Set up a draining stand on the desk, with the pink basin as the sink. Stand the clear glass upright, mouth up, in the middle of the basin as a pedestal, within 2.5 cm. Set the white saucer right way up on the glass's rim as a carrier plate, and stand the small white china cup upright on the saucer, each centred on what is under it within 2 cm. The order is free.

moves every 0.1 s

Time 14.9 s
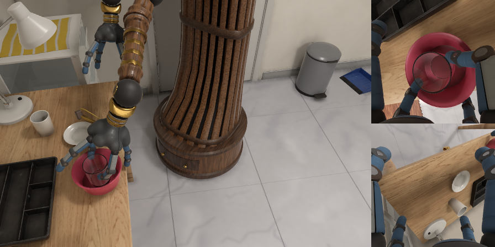C547 R423686502492587451428461443195t500390679i609500679m500609679r391500679e410645637 L426702395455585472448500585070t500545678i616500677m501455678r384500677e470610513

Lm500499500
L501500501t500501500m500499500
Lt500501500m500499500
Lt500502500m500498500
Lt500510500i512500494m500491500r488500494
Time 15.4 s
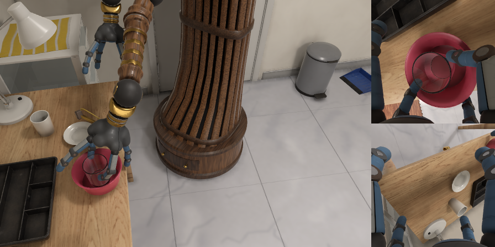C547 R423686502492587451428461443195t500390679i609500679m500609679r391500679e410645637 L426702395455585472448500585076t500548678i616500677m501452678r384500677e470611513

Lt500509501i517500491m499489500r483500491
Li517500490m499492501r480500488
Li516500489m500497500r484500489
Lt500501500i514500489r487500490
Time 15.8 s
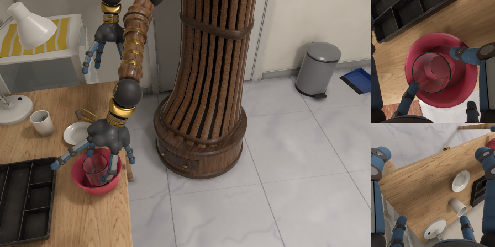C547 R423686502492587451428461443195t500390679i609500679m500609679r391500679e410645637 L426702395455585472448500585094t500556679i632500668m500442679r366500667e470611513

Lr491500493
Li506500495r494500495
hold
hold
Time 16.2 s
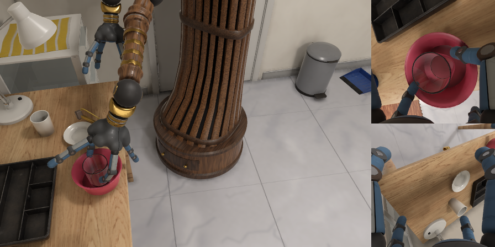C547 R423686502492587451428461443195t500390679i609500679m500609679r391500679e410645637 L426702395455585472448500585095t500557679i645500658m500443678r355500658e470611513

Lr499500499
hold
L502499500
Lr498500498
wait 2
L503485502
L506469503
